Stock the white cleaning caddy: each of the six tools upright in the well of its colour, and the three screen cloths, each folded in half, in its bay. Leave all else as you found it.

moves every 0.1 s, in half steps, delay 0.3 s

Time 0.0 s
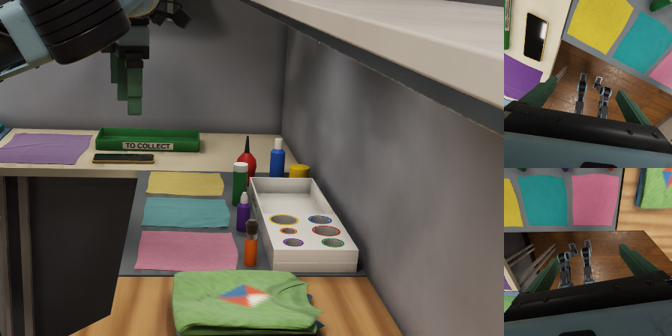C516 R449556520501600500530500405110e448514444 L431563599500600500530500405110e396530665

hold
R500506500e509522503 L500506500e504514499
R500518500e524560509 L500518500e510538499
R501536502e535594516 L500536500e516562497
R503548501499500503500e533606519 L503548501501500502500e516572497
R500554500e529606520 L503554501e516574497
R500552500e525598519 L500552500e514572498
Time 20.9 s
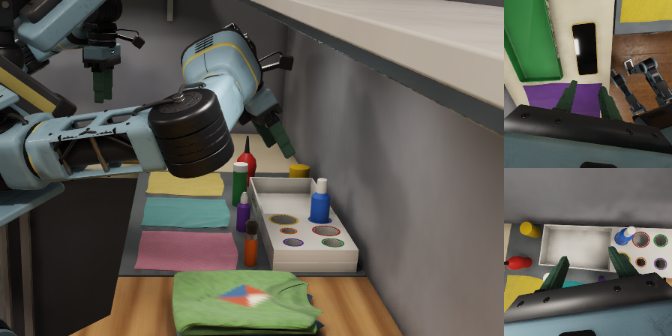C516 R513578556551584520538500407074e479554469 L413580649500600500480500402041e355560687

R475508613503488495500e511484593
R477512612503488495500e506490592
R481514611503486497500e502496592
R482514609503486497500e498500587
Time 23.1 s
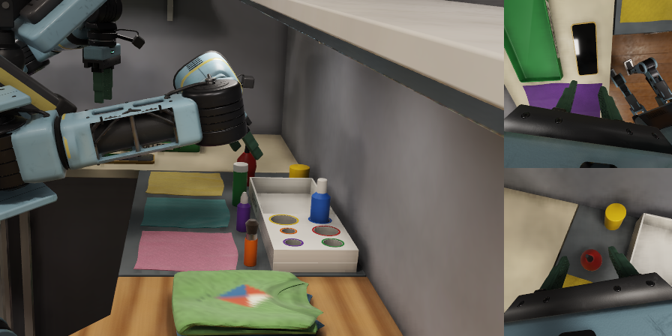C516 R500599616550579535558500419074e485557520 L413580649500600500480500402041e355560687

hold
hold
R500500500500500500460
R500500500500500500460
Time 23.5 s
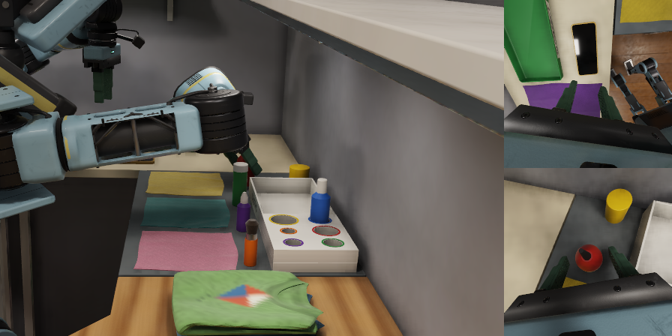C516 R500606616550579536558500419074e485561520 L413580649500600500480500402041e355560687

R500500500500500500460
R500500500500500500460
R500500500500500500490
R500500500500500500490
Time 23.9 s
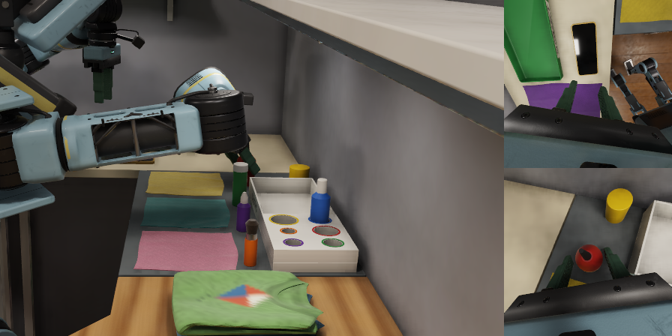C516 R500607616550579536558500419051e485561520 L413580649500600500480500402041e355560687

R500500500500500500490
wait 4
R489480493
R480456483
R468432470
R460424454500498500500e496454461 L500500500
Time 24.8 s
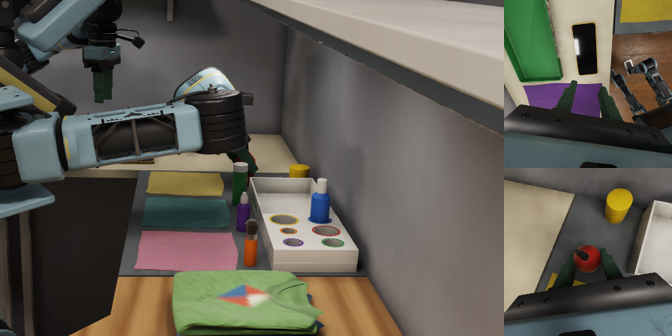C516 R500606616550579535558500418044e485561520 L413580649500600500480500402041e355560687

R458430434
R460448414500498500500
R466468400498496501500
R472480391498496501500
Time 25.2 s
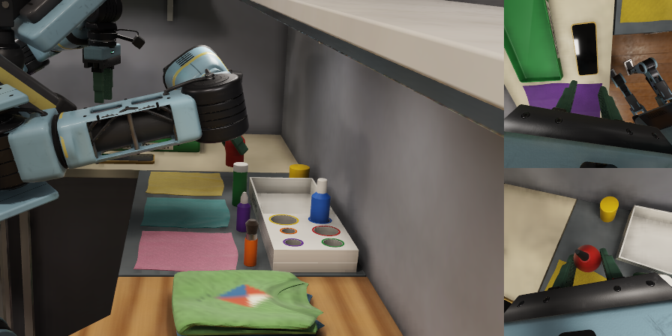C516 R493592608550579536559500419044e485554515 L413580649500600500480500402041e355560687

R475488388499496503500e492502394
R481490388499494503500e483504386
R494492389498494501500e476514378
R511492388498494501500e465524377
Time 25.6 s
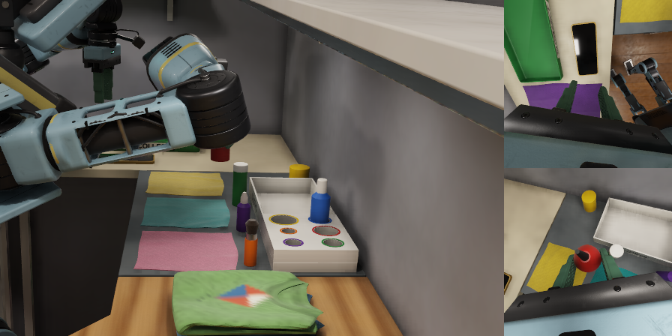C516 R485586586549578538561500421044e485551497 L413580649500600500480500402041e355561687

R528494390
R545494398501494502500
R563498409501494502500
R578498416500494500500
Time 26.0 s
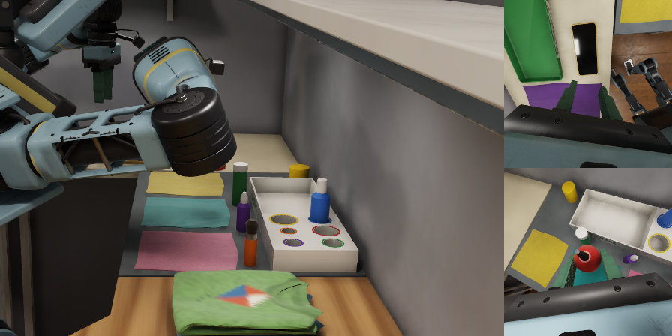C516 R485584562547579539564500423044e480554471 L413580649500600500480500402041e355561687

R588498428
R593498437500496500500
R596500440500496500500
R596500440499496498500
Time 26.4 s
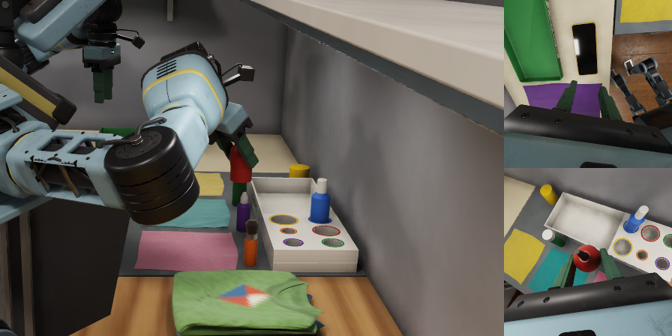C516 R500583543545579542568500426044e469563449 L413580649500600500480500402041e355561687

R595500443499496498500
R588502447499496498500
R570510457
R547520470500498500500
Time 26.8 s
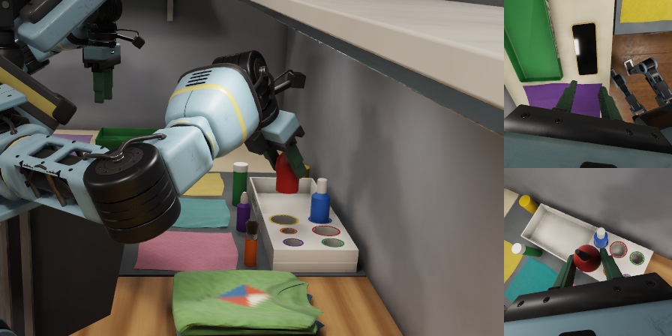C516 R520583530544579543570500428044e464567443 L413580649500600500480500402041e355561687

R525532486
R511542494
R501542497
R500536500
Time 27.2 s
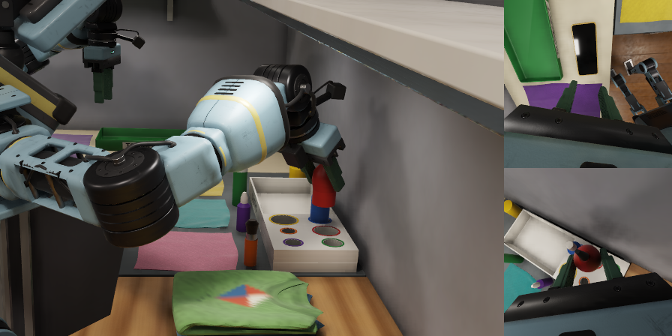C516 R534586522543579544571500430044e464568443 L413580649500600500480500402041e355560687

R498520501
hold
hold
hold
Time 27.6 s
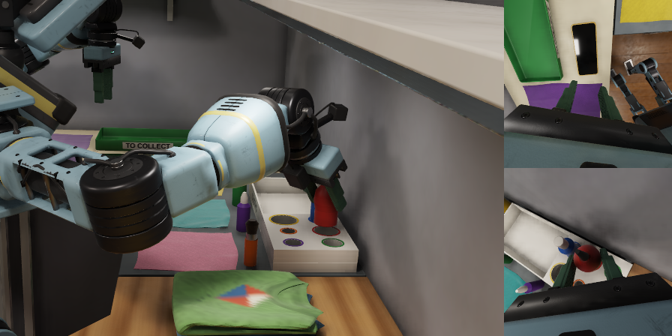C516 R534594522543579544571500430044e462570442 L413580649500600500480500402041e355560687

hold
R502502499 Le497490499
R504504499
R504508499
R502510499
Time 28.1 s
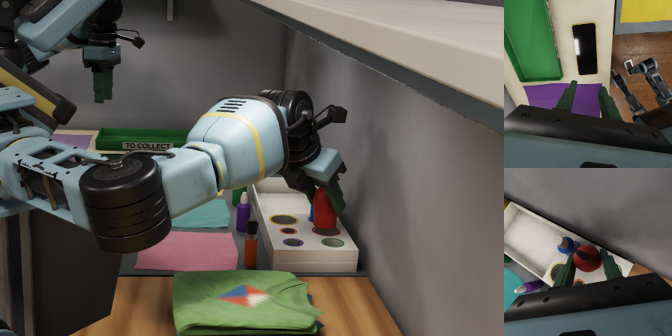C516 R534594522543579544571500430044e462570441 L413580649500600500480500402041e355560687

R499512498
R499512498
R500512500
R500510500
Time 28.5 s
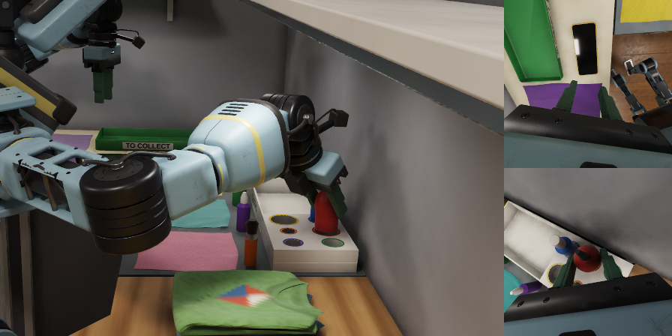C516 R535596522543579544571500430044e462570441 L413580649500600500480500402041e354559687

R498510501
R498512501
R500512500
R500512500
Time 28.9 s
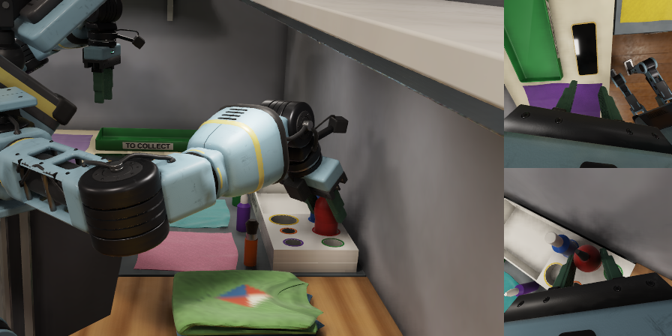C516 R535598522543579544571500430044e462571441 L413580649500600500480500402041e354559687

R500512500
R500510500
R500506500
hold
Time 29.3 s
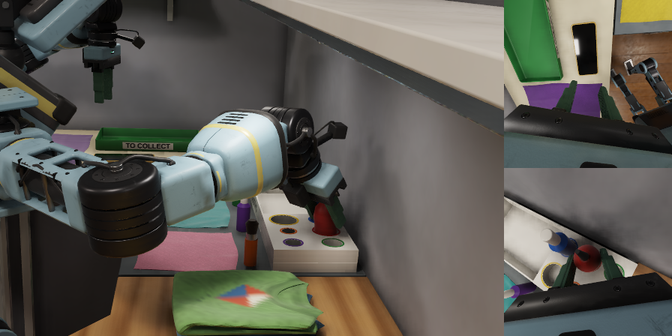C516 R535601522543579544571500430044e461571441 L413580649500600500480500402041e354559687

hold
R500500500500500500513
hold
hold
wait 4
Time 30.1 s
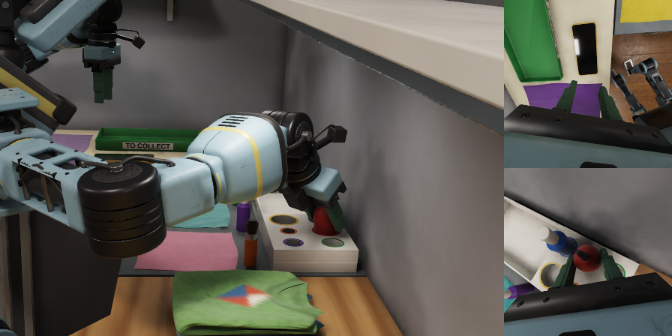C516 R535602522543579544571500430044e461571441 L413580649500600500480500402041e354559687

hold
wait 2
R489482493
R479462486
R463450491500502500500
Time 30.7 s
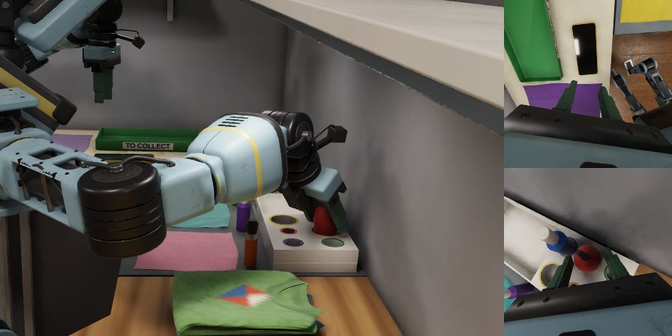C516 R535602522543579544571500430057e461571441 L413580649500600500480500402041e354559687

R451450505500506500500
R436460531500510500500
R426474553498512501500
R421480567498512501500
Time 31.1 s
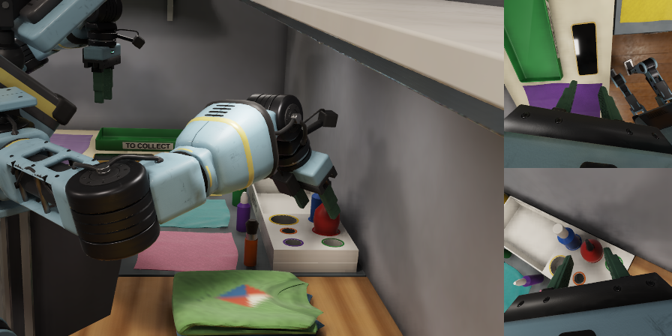C516 R529594520544579543571500429057e459571439 L413580649500600500480500402041e354559687

R423480575500514500500
R427482582500514500500e550478551
R433484588500514500500e558470570 Le496496501
R444486593500516500500e564468589
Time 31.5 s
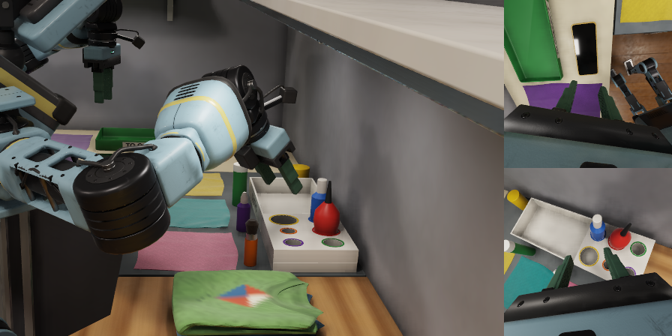C516 R513588531547579539564499423057e461570441 L413580649500600500480500402041e354559687

R455488598500516500500e565468607
R472488603500514500500e559468622
R483490606500514500500e548466625
R492496601501514502500
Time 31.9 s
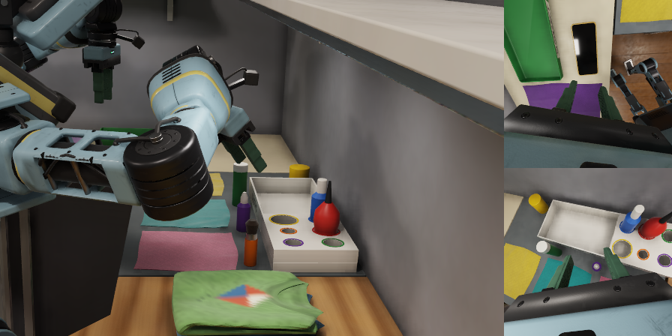C516 R500585550552579533555499416057e473564455 L413581649500600500480500402041e354559687

R499500589502512499500
R503508564502508499500
R502512539
R501510516
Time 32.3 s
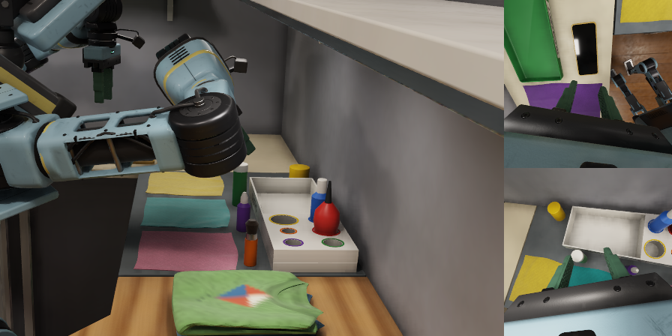C516 R497583572555579528546500411057e484557481 L413580649500600500480500402041e354559687

R501504504500500500500
hold
hold
hold
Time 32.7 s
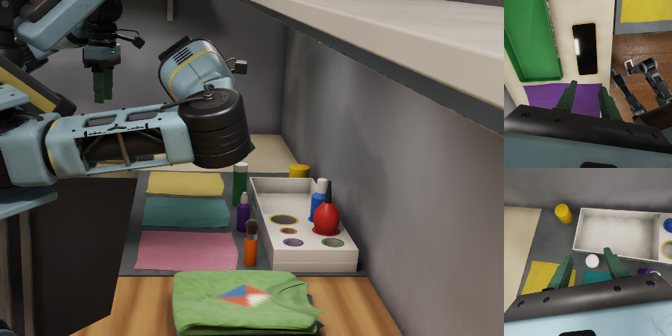C516 R497585580555579527543500410057e486557492 L413580649500600500480500402041e354559687

R497516497
R496532495
R499546496
R499548498e502516493
R499542498
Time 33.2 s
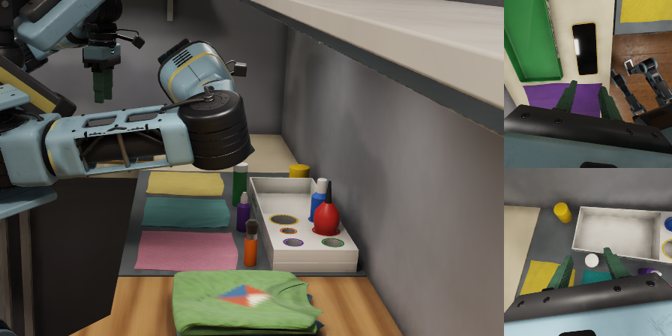C516 R497587579555579527543500410057e486558492 L413580649500600500480500402041e354559687

R500528500
R500514500
hold
hold
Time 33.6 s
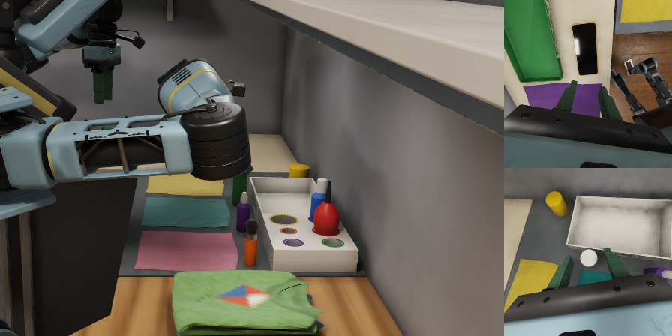C516 R497596579555579527543500410057e487561490 L413580649500600500480500402041e354560687

R500500500500500500460
R500500500500500500460
R500500500500500500460
R500500500500500500465
